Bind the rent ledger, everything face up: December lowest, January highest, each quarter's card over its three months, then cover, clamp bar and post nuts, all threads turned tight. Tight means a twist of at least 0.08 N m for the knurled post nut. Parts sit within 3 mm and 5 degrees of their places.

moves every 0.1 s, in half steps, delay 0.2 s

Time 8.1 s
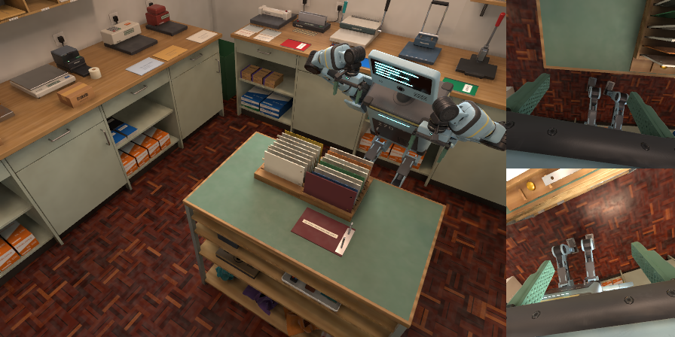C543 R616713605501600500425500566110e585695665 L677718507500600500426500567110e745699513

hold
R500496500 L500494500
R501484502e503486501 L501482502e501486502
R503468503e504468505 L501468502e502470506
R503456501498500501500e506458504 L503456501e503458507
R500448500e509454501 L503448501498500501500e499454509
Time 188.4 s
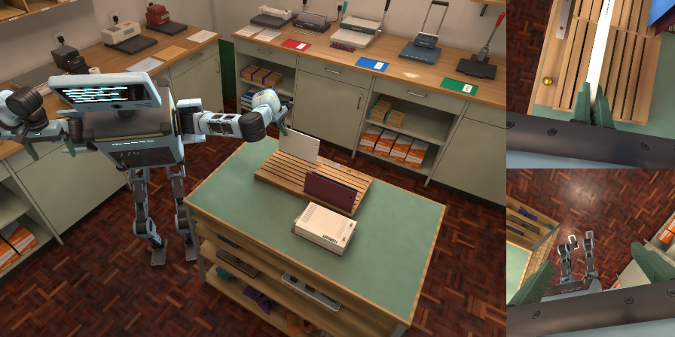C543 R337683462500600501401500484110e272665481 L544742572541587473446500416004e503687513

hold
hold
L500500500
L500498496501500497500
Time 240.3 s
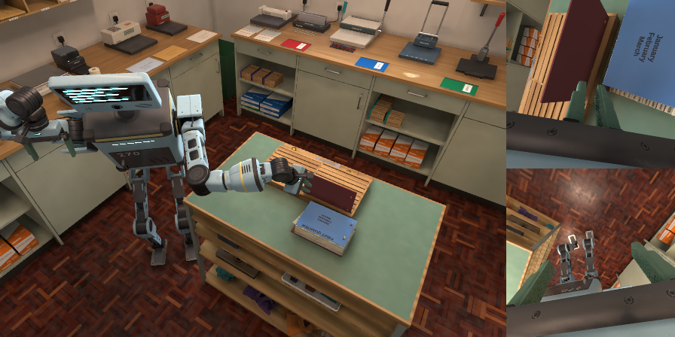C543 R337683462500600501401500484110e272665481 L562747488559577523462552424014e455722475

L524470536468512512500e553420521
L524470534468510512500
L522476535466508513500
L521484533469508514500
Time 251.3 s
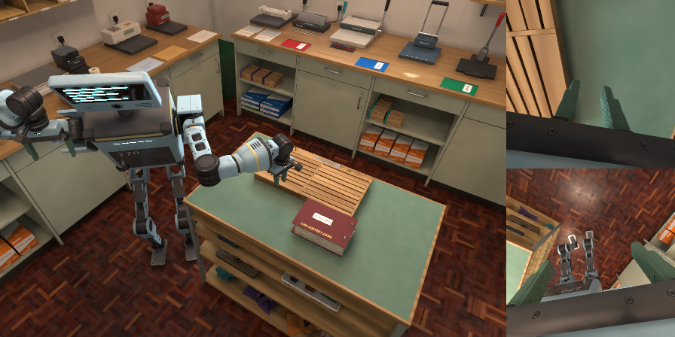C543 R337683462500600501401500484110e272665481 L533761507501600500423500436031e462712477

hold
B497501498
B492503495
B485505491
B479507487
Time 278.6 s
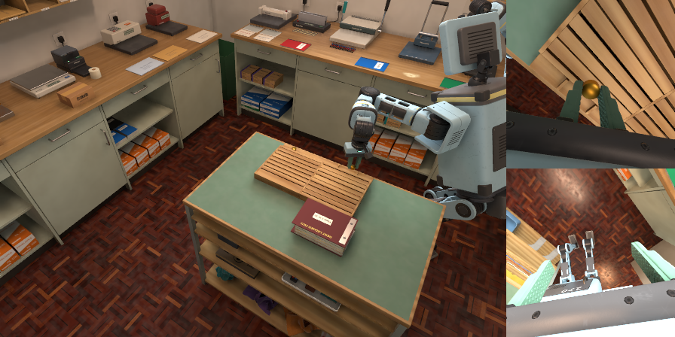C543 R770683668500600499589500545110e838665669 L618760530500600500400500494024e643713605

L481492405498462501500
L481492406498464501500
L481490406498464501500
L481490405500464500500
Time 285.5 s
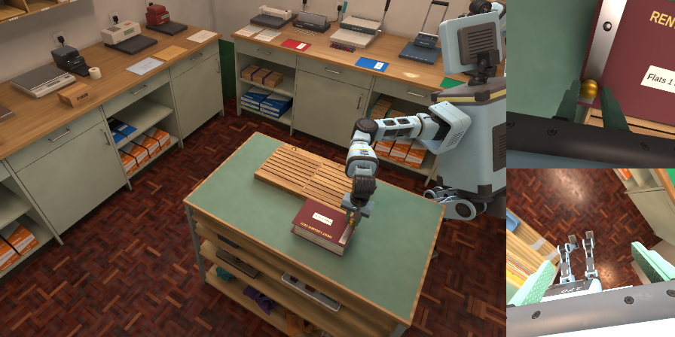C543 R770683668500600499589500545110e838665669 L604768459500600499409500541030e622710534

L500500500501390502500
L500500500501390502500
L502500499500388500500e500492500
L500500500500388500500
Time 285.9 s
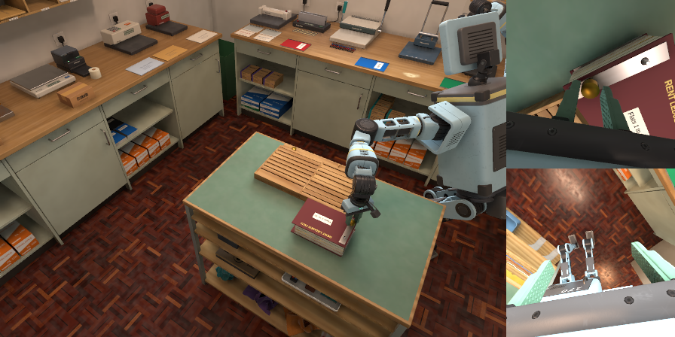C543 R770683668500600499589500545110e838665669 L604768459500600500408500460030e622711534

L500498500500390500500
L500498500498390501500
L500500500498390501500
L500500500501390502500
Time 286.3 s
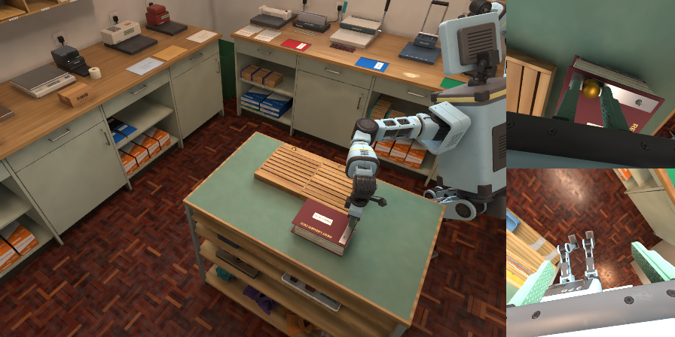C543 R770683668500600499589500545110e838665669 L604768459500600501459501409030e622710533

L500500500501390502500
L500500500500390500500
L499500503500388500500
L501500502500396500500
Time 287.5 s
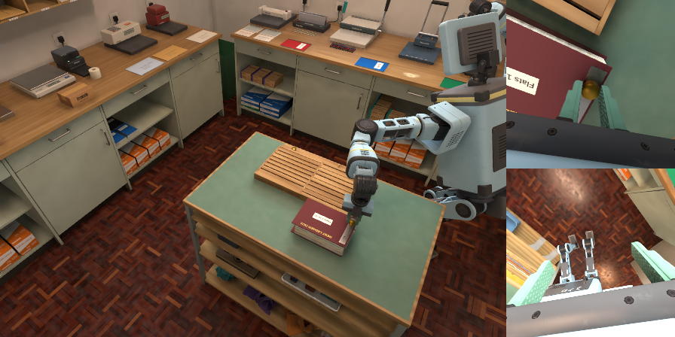C543 R770683668500600499589500545110e838665669 L604767459500600501594500465024e622711534

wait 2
L498500501500548500500
L498500501500594500500e500492500
L498500501500610500500
L498500501500612500500
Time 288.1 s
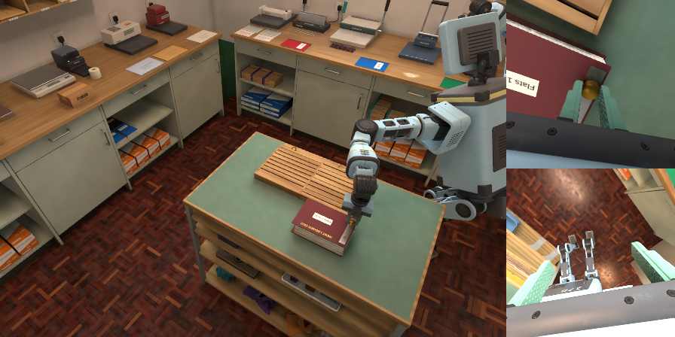C543 R770683668500600499589500545110e838665669 L604767459500600500588500453024e622712534

L498500501500612500500
L496500501500612500500
L496500501500612500500
L496500501500614500500
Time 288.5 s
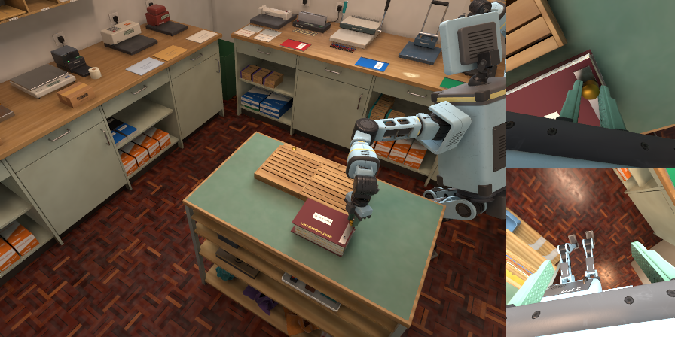C543 R770683668500600499589500545110e838665669 L604767459500600500526500403024e622711534

L496500501500614500500
L496500501500612500500
L496500501500612500500
L497500503502612499500e499490498
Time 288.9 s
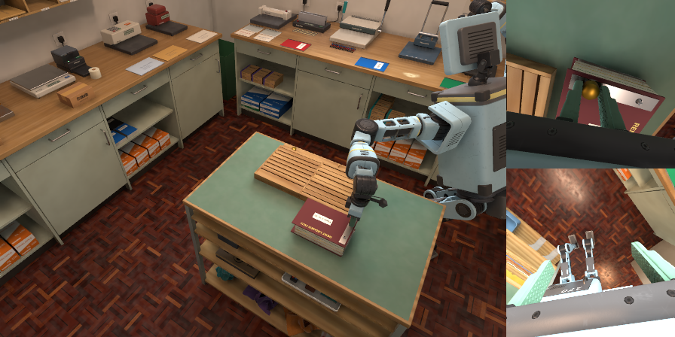C543 R770683668500600499589500545110e838665669 L604767459500600500446500416024e622711534

L497500503502612499500
L497500503502614499500
L497500503500614500500
L497500503499612498500
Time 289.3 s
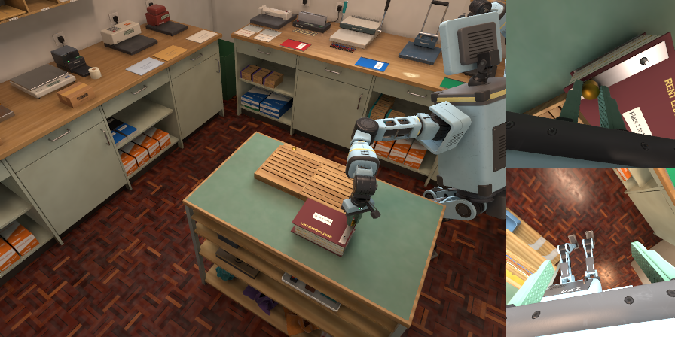C543 R770683668500600499589500545110e838665669 L604768459500600499401500483024e622710534

L497500503501612497500
L497500503501612497500
L499500503502612499500
L499500503500612500500
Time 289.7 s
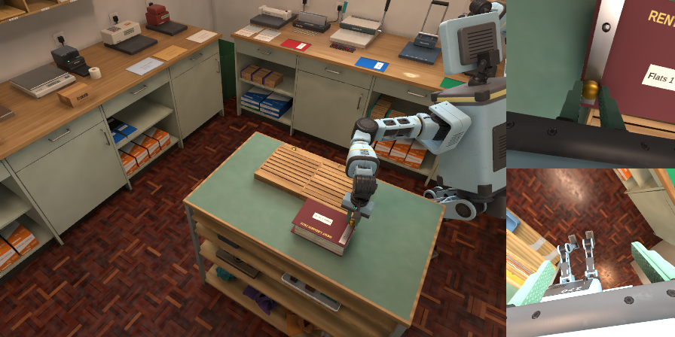C543 R770683668500600499589500545110e838665669 L604768459500600499422501562024e622710534

L499500503500612500500
L499500503499612498500
L499500503499612498500e500492504
L499500503502612499500
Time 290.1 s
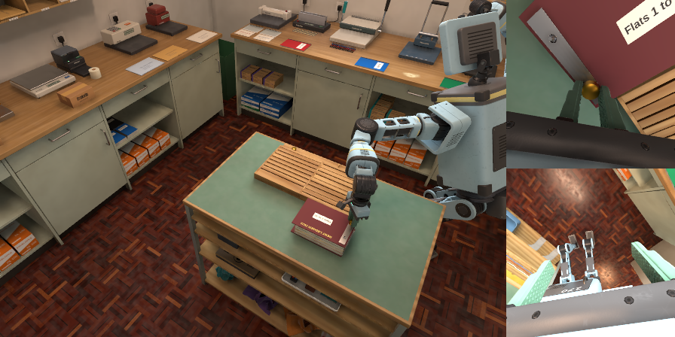C543 R770683668500600499589500545110e838665669 L604768459499600499493501600024e622710534

L501500502502610499500
L501500502500610500500
L501500502499610498500
L500500500499604498510
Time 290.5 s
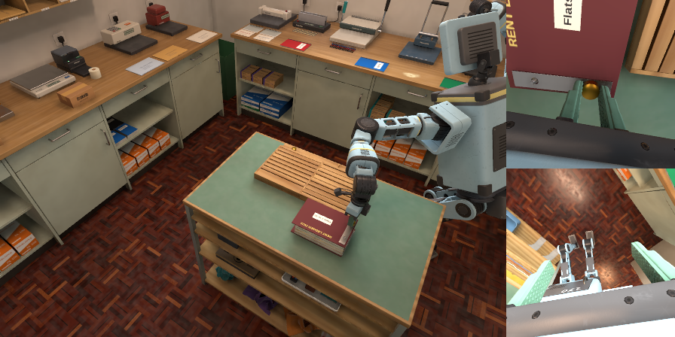C543 R770683668500600499589500545110e838665669 L604768459499600500570501572024e622709534

L498500501500566500506
L500500500
hold
hold
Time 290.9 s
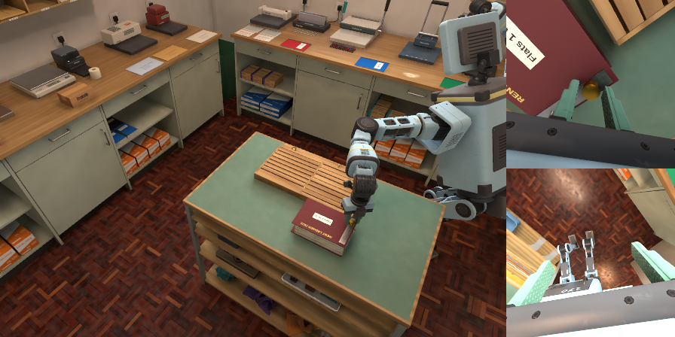C543 R770683668500600499589500545110e838665669 L604768459499600500599501510033e622709534

hold
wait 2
L500500500500454500500
L500500500500408500500
L500500500500392500500
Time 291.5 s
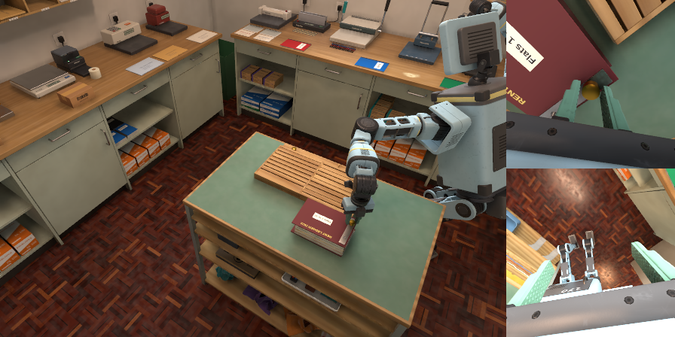C543 R770683668500600499589500545110e838665669 L604768459499600500600501510030e622709534

L500498500500390500500
L500498500501390502500e499494498
L500500500501390502500
L500500500500388500500
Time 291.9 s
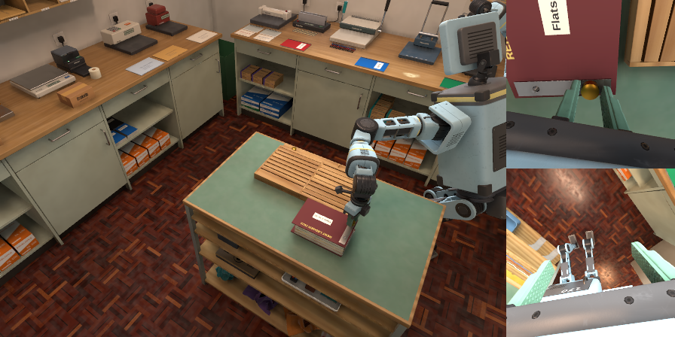C543 R770683668500600499589500545110e838665669 L604768459500600499566501575030e622710534

L499500498500388500500
L499500498500390500500
L500500500500390500500
L500500500501390502500
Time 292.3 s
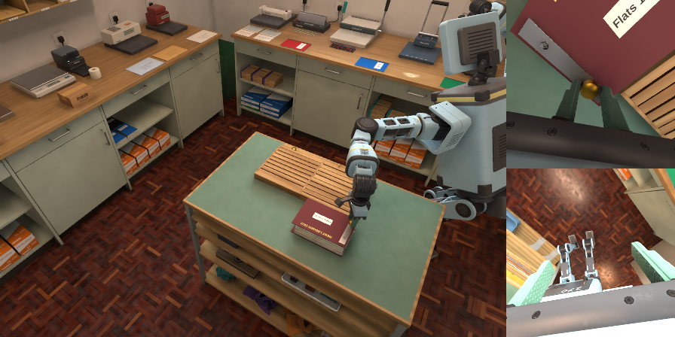C543 R770683668500600499589500545110e838665669 L604767459500600499489501599030e622710534

L500500500499390503500
L502500499500388500500
L500500500500388500500
L500500500500390500500
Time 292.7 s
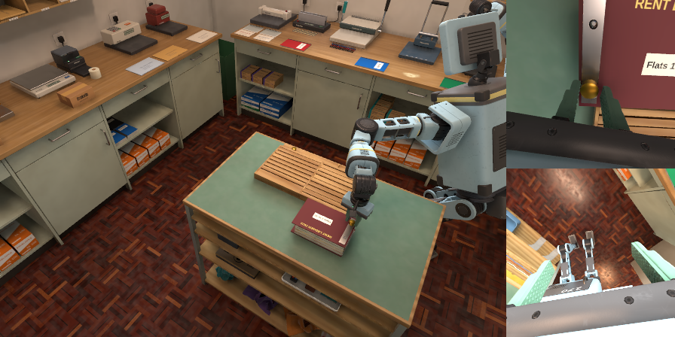C543 R770683668500600499589500545110e838665669 L604767459500600499419500559030e622711534

L500500500501390502500e501494502
L500500500499390503500
L502500499500390500500
L500500500500390500500
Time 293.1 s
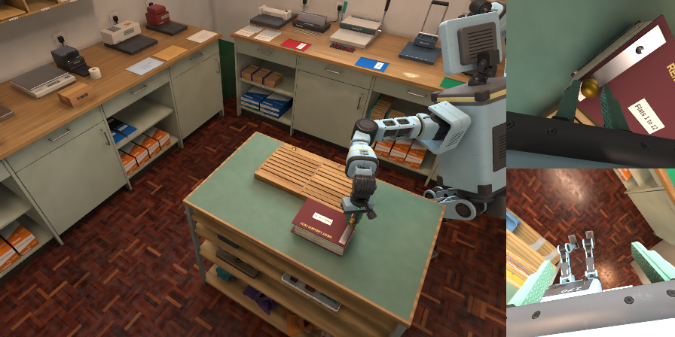C543 R770683668500600499589500545110e838665669 L604767459500600500402500480030e622710534

L500500500500388500500
L500500500500388500500
L500500500498390501500
L500500500499390503500
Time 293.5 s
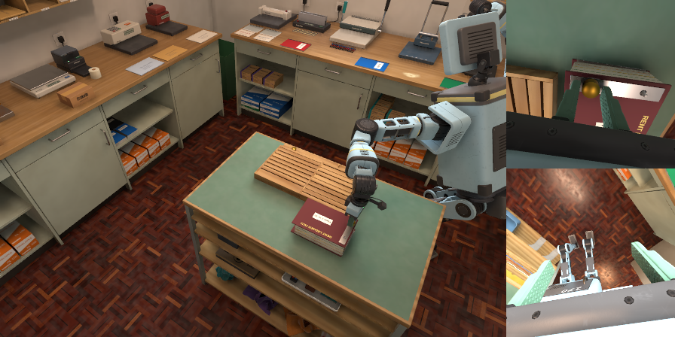C543 R770683668500600499589500545110e838665669 L604767459501600500449501414030e622711534

L501500502501390502500
L500502500500390500500
L500502500500390500500e499492498
L500500500500388500500
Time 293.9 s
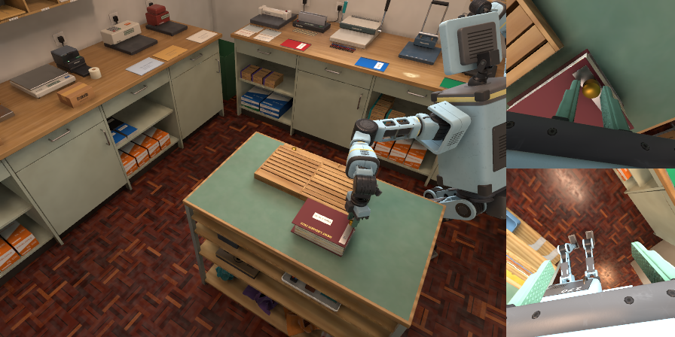C543 R770683668500600499589500545110e838665669 L604767459500600500530501404030e622711534

L500498500500396500500
L500498500498436501500
hold
L500500500500496500500
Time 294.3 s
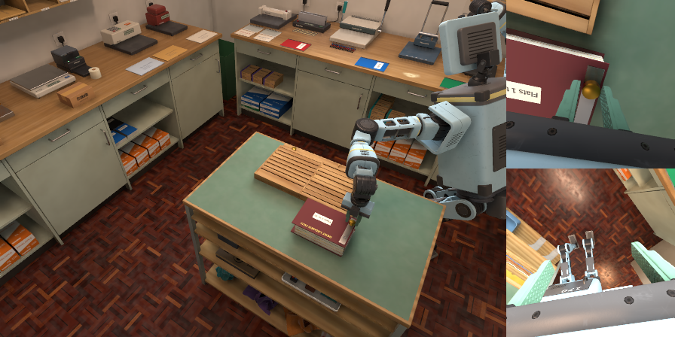C543 R770683668500600499589500545110e838665669 L604767459500600501590500456030e622711534

L500500500500500500492
hold
hold
L498500501500500500492
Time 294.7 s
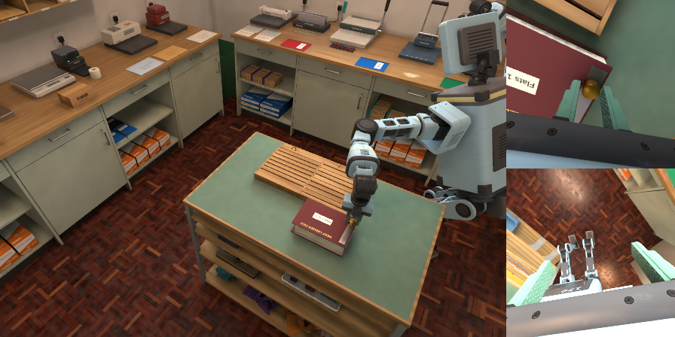C543 R770683668500600499589500545110e838665669 L604767459500600500594500465029e622711534

hold
L498500501500500500492
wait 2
L498500501500546500500
L498500501500594500500
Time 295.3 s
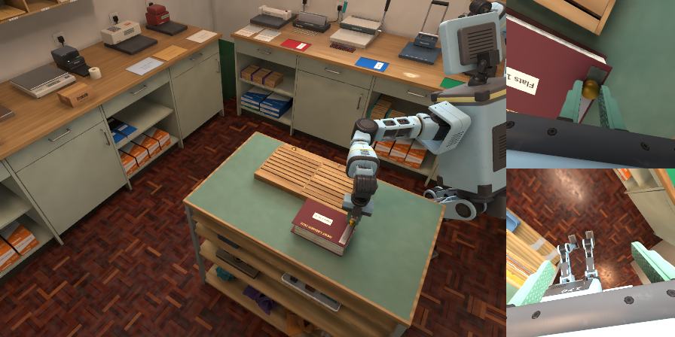C543 R770683668500600499589500545110e838665669 L604767459500600500594500465024e622711534

L498500501502610499500
L498500501502612499500
L498500501500612500500
L498500501500612500500
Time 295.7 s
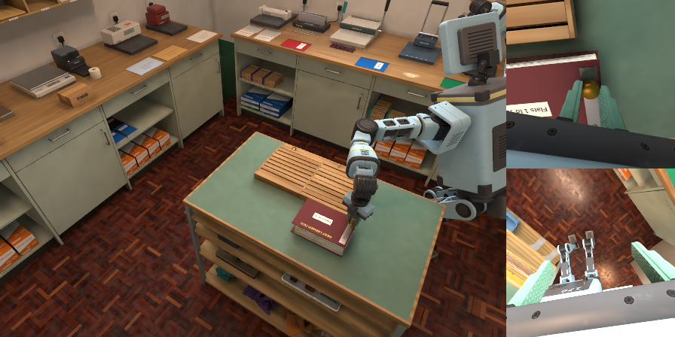C543 R770683668500600499589500545110e838665669 L604767459500600501554501416024e622711534

L496500501500612500500
L496502501500612500500
L496500501500614500500e499496498
L496500501500614500500
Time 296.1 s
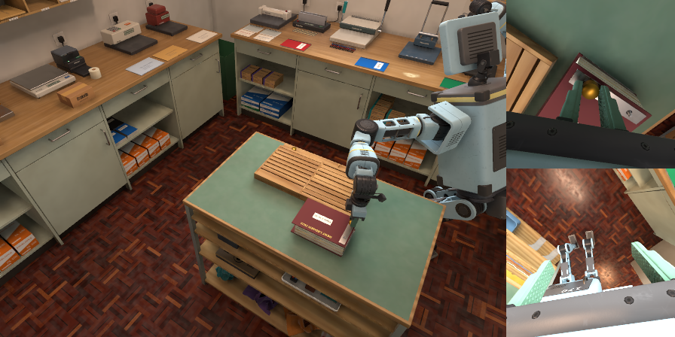C543 R770683668500600499589500545110e838665669 L604768459500600500475500403024e622711534

L496500501500612500500
L497500503502612499500
L497502503502612499500
L497502503502612499500e500496500
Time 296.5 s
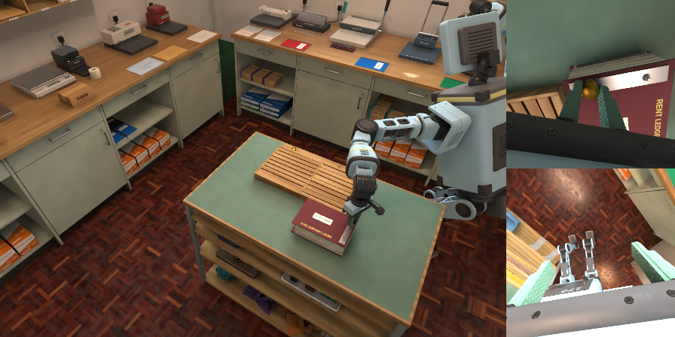C543 R770683668500600499589500545110e838665669 L604768459500600499411500454024e622711534

L497500503502612499500
L497500503501612497500
L497500503499612498500
L499500503500612500500
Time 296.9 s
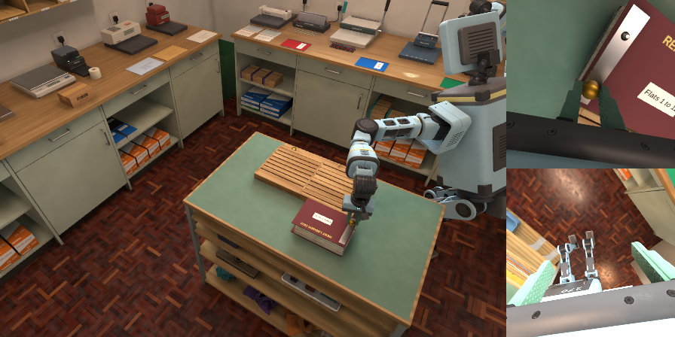C543 R770683668500600499589500545110e838665669 L604768459500600499406500535024e622710534

L499500503502612499500e500492500
L499500503501612497500
L499500503499612498500
L499500503500612500500
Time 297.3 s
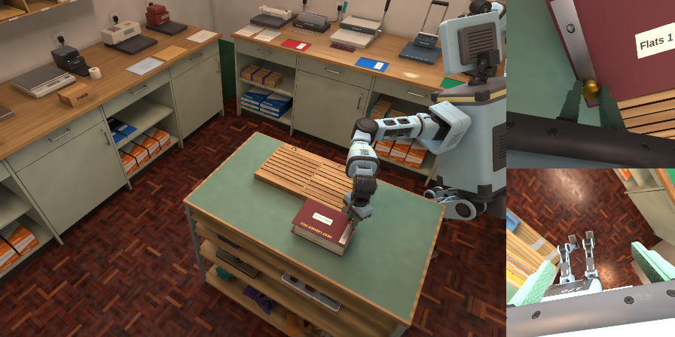C543 R770683668500600499589500545110e838665669 L604768459500600499463500593024e622710534

L499500503500612500500
L501500502500612500500
L501500502499610498500
L501500502499610498500
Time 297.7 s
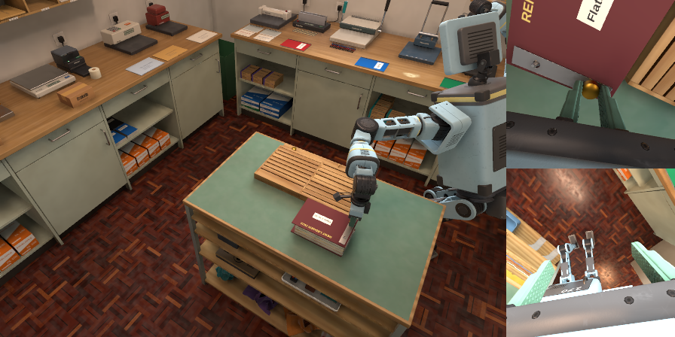C543 R770683668500600499589500545110e838665669 L604768459499600500544501590024e622710534

L501500502500612500500
L500500500502604499510e500494496
L500500500502564499506
L500500500500522500500
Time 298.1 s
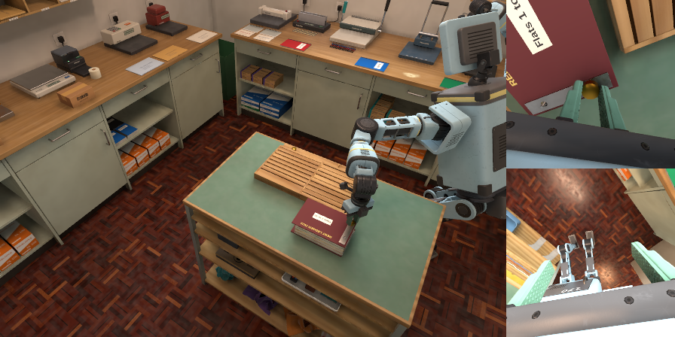C543 R770683668500600499589500545110e838665669 L604768459499600500596501528024e622710534

hold
hold
hold
L500500500500454500500
L498500501500408500500
